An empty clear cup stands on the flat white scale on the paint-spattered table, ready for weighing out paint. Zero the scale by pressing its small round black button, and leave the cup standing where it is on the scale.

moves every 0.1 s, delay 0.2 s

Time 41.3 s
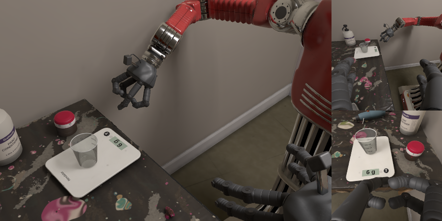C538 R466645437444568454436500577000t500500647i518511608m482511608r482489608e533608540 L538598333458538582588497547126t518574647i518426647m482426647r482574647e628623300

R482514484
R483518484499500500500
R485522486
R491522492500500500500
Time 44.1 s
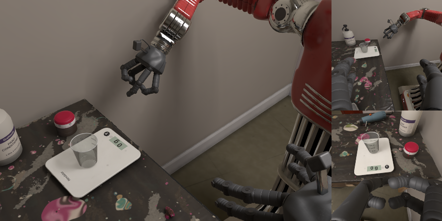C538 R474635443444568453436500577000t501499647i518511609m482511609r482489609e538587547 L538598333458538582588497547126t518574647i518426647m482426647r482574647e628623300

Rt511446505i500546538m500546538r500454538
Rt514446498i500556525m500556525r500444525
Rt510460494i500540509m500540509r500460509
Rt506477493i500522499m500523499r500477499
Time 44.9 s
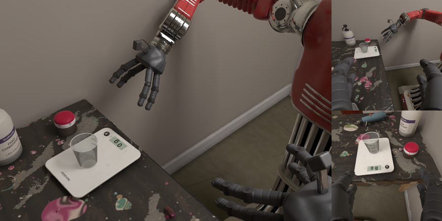C538 R474635443444568453436500577126t518426647i518573647m482574647r482426647e538587547 L538598333458538582588497547126t518574647i518426647m482426647r482574647e628623300

hold
hold
hold
hold
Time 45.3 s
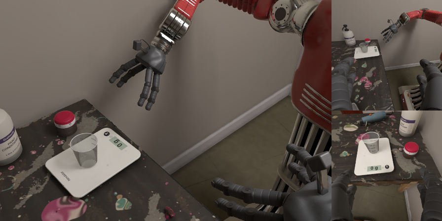C538 R474635443444568453436500577126t519426647i518574647m482574647r482426647e538587547 L538598333458538582588497547126t518574647i518426647m482426647r482574647e628623300

hold
hold
hold
hold
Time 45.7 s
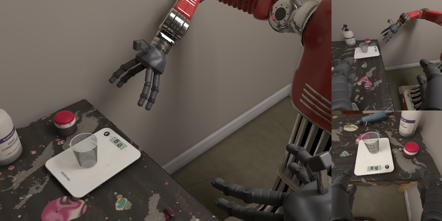C538 R474635443444568453436500577126t519426647i518574647m482574647r482426647e538587547 L538598333458538582588497547126t518574647i518426647m482426647r482574647e628623300

hold
hold
hold
hold
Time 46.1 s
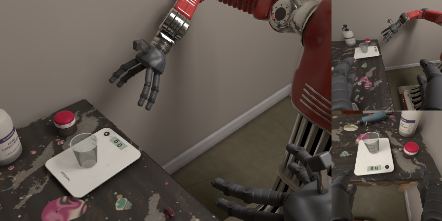C538 R474635443444568453436500577126t519426647i518574647m482574647r482426647e538587547 L538598333458538582588497547126t518574647i518426647m482426647r482574647e628623300

done
